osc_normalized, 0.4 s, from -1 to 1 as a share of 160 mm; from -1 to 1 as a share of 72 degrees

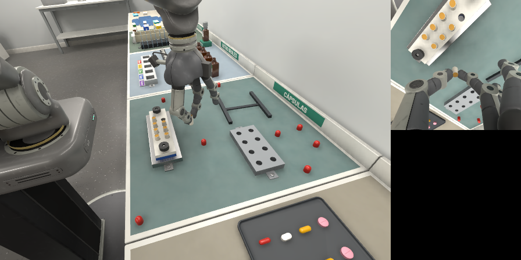R 452 -51 100, 1 -1 -100, 74 68 0, 7, tips 0 -18 175, 30 96 176, 0 13 178, -30 96 176. Base. Camera 361 -472 407, 18 74 -65, 96 -28 -6

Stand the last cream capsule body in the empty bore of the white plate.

[-0.364, 0.447, -0.006, 0.000, 0.000, 0.000, 1.00, 0.000, 0.000, 0.000, 0.000, -0.012, 0.004, 0.000, 0.000, 0.000, 0.000, -0.012, 0.004, 0.000, 0.000, 0.000]
